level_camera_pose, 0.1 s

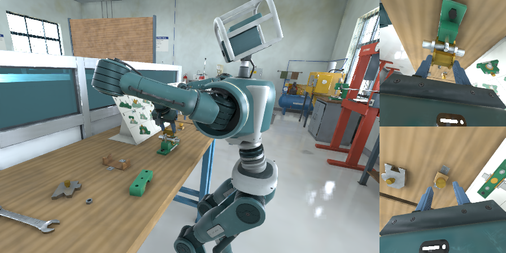R -41 333 1203, -1 100 0, -95 0 -30, 49. L -88 302 865, 17 87 45, -94 1 35, 51. Base. Camera 412, 2 31 95, 100 -6 0
R490583551499600500405500470049 L478575466517587545406501535051 B500500500

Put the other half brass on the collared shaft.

L478578466518587546406501535041
